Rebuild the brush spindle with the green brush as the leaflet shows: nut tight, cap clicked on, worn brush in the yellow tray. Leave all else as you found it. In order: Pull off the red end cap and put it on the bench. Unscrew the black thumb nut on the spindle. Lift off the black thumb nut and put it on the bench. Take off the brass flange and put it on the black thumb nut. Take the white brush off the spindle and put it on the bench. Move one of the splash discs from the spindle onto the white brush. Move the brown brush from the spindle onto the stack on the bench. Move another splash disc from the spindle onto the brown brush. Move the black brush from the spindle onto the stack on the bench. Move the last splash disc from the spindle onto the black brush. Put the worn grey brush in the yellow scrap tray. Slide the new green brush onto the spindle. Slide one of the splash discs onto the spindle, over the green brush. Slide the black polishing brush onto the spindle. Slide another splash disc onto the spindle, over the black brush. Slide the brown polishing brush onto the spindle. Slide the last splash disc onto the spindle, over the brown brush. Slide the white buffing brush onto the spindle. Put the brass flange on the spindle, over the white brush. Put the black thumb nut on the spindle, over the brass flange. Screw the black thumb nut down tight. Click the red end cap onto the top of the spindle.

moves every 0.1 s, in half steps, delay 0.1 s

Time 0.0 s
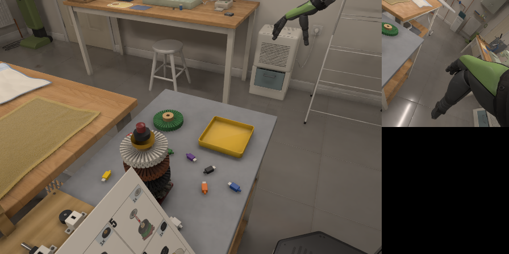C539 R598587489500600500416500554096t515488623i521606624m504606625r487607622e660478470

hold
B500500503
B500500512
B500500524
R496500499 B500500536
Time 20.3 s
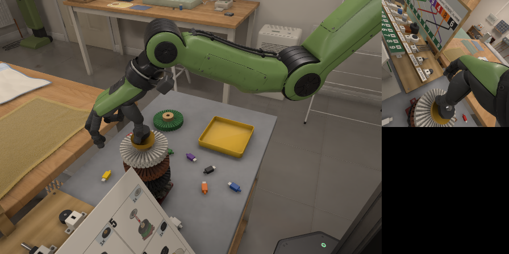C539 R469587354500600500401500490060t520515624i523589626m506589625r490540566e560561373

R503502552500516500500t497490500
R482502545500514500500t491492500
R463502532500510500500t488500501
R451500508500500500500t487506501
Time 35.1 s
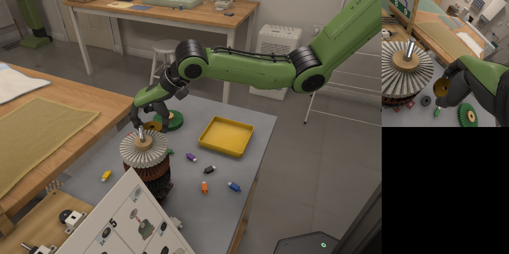C539 R478608386498600500402498521047t515511625i524573625m506574626r490542556e575570394

R502582505
R503578503499496502500
R501574503499494502500
R499568502500494500500
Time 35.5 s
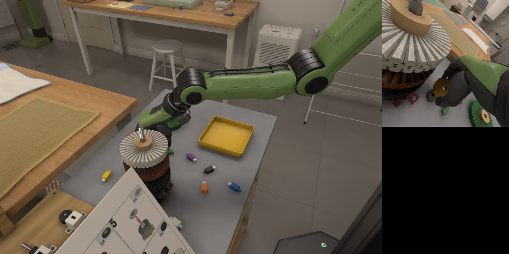C539 R478625387498600500402498518047t515511625i524573625m506574626r490542556e576571393

R500558500500496500500
R500540500
R500522500
R500508500
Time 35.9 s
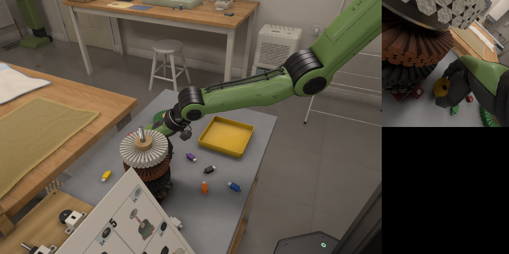C539 R478637387498600500401498515047t515511625i524573625m506574626r490542556e574570391

hold
hold
Rt500510499i500496499m500495498r500501500
Rt500503500i500499500m500498500
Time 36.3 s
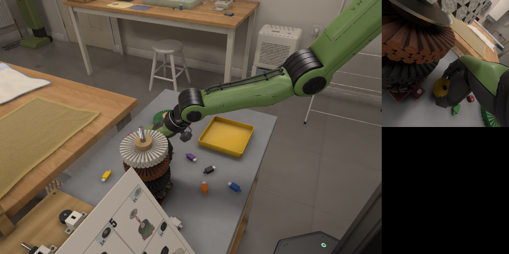C539 R478637387498600500401498515047t515511625i524573625m506574626r490542556e574570391

R502496501t500499500i500501500m500501500r500499500
R502494501t500498500i500502500m500502500r500499500
R500484500t500497500i500503500m500503500
R501472498t500496500i500504500m500504500
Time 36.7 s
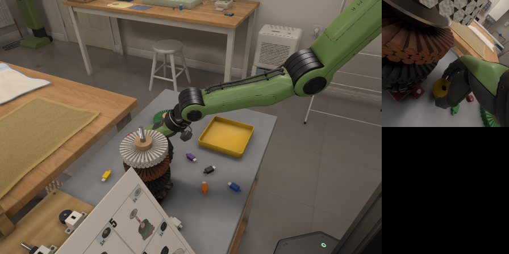C539 R478636387497600500401497515052t515509625i524575625m506576626r490542556e574570391

R501452498500504500500t500491500i500513500m500514500r500499504
R503430499498508499500t500495500i500512500r500498506
R505408498493514502500t500499500r500498506
R508400494488522504500r500499506
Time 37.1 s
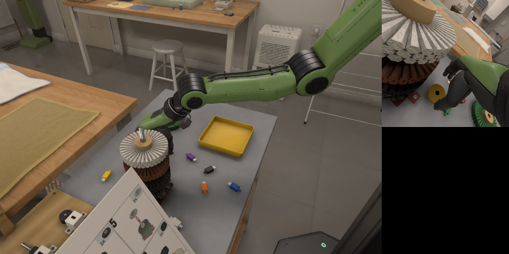C539 R478624387497600499402497520071t515502625i524587625m506588626r490540560e576571392

R514406490478532507500r500500504
R522416486469542510500r500501503
R527424484462544516500
R529428483461542520500
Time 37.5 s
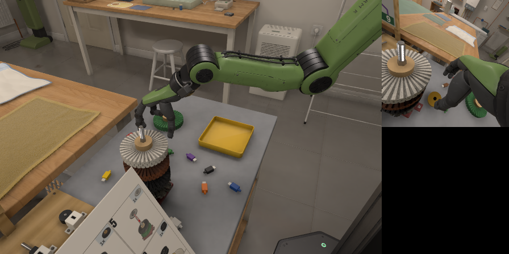C539 R482605384488598483410497544070t515504625i524589625m506590626r490540565e580572396

R530430481462534525500
R529434478465526526500
R516446472471516522500
R502462465477506517500
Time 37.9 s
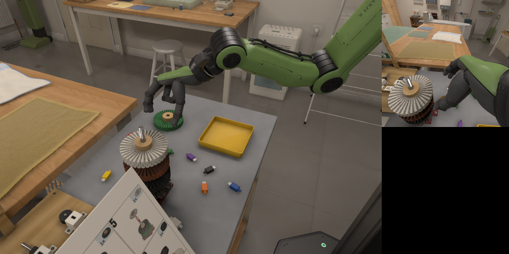C539 R487588379463585462424497565070t515504625i524589625m506590626r490540566e591575400

R483482452485496512500
R469498442492490506500
R467506448497490503500
R477508462499492502500
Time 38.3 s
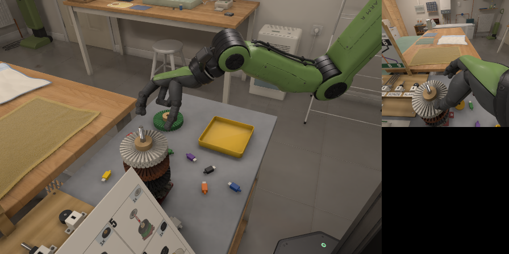C539 R483586369460579454422498563070t515504625i524589625m506590626r490540566e589576395

R490506481
R498500495500498500500
hold
hold
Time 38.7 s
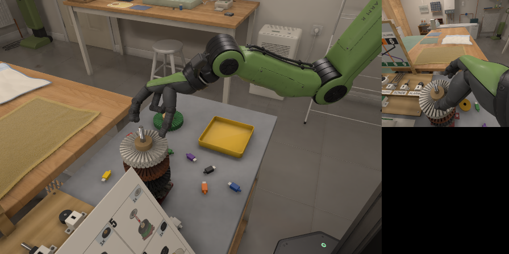C539 R481587366462579453420497560070t515504625i524589625m506590626r490540566e587576390

hold
hold
Ri499502501m500499500
Rt500496500i498506501m499487497
Rt500491500i495511500m499466481
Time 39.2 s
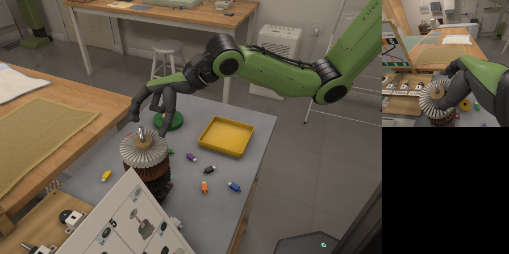C539 R481587365462579453420497560071t515504625i524589625m506590626r490540566e587576390

Rt500486499i494513498m499459463
Rt500488498i493510497m500470459
Ri498505498m500489471
Ri498502499m501497485
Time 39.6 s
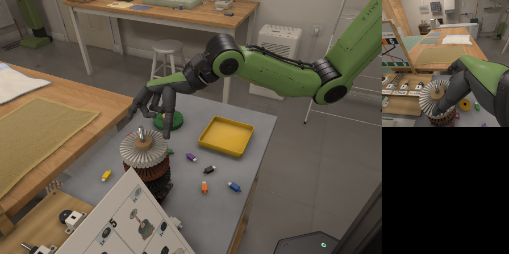C539 R481587365462579453420497560070t515489623i516604624m505545585r490540566e587576390

Ri499501500
Rm501499497
hold
hold
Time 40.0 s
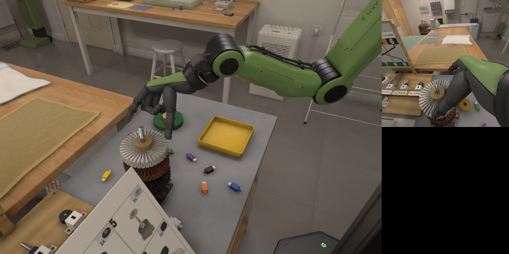C539 R481587366462579453420497560072t515488623i515606623m506544575r490540566e587576390

R496504494t500510502i500490502
R491508488500498500500t500518502i500482502
R489508483500496500500t500516501i500484501
R490508486500496500500t500511500i500488500
